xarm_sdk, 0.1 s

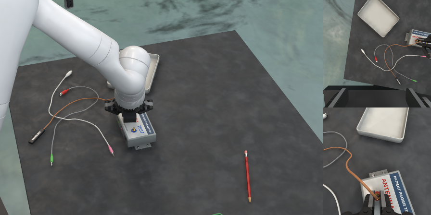R 537 -175 910, 21 46 -86, 90 -43 -1, 8. L 458 39 1180, 0 0 -100, 0 -100 0, 85. Camera 37 -1129 1903, 40 63 -67, 86 -51 4
right.set_servo_cartesian([536.8, -175.1, 909.8, -179.4, -30.1, 64.0])
right.set_gripper_position(75)
left.set_servo_cartesian([458.3, 39.3, 1179.7, 179.9, -0.1, 0.0])
left.set_gripper_position(850)

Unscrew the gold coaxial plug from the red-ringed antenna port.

right.set_servo_cartesian([539.0, -175.9, 910.8, -180.0, -30.1, 77.8])
right.set_gripper_position(49)
left.set_servo_cartesian([458.2, 39.2, 1179.7, 179.9, -0.1, 0.0])
